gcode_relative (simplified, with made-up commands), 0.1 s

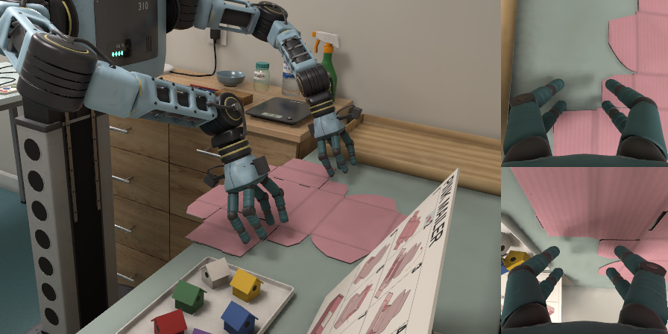R 537 -118 845, 52 -7 -85, 3 100 -6, 76, tips 19 -43 131, 19 50 131, -19 42 131, -19 -42 131. L 546 275 834, 48 -7 -87, 3 -100 9, 57, tips 19 37 131, 19 -36 131, -19 -36 131, -19 35 131. Base. Camera 903 -867 1313, -44 81 -39, 87 49 5

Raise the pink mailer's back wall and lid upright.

T1 G91 G1 X-14.5 Y14.8 Z0.8 A0.3 B-1.3 C0.4 S72.7
T1 M100 (index) 0.0 -5.0 0.2
T2 G91 G1 X3.3 Y-1.2 Z4.0 A-5.3 B0.4 C-1.0 S58.1
